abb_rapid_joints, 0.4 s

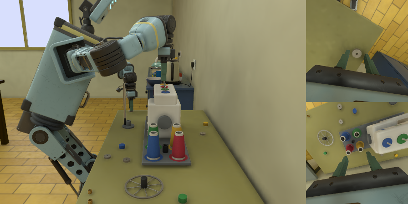R joints 130 75 -80 114 -77 110 -122, 405 -402 344, 0 0 -100, 29 96 0, 56. L joints 104 52 -111 125 -115 70 -103, 365 225 26, 0 0 -100, 2 100 0, 44. Torso joints 416. Base. Camera 106 -1376 517, 24 93 -27, 97 -25 0
T_ROB_R: MoveAbsJ [129.8,75.4,-80.0,113.6,-76.9,110.1,-122.2], vmax, fine, tool0;
T_ROB_R: g_MoveTo 55.5;
T_ROB_L: MoveAbsJ [104.1,52.2,-111.4,124.8,-114.7,69.8,-102.7], vmax, fine, tool0;
T_ROB_L: g_MoveTo 44.1;
Set_torso [415.6];
Set_base [0.0,0.0,0.0];

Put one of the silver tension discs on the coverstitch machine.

T_ROB_L: MoveAbsJ [102.8,51.6,-111.8,123.6,-116.0,68.8,-102.7], vmax, fine, tool0;
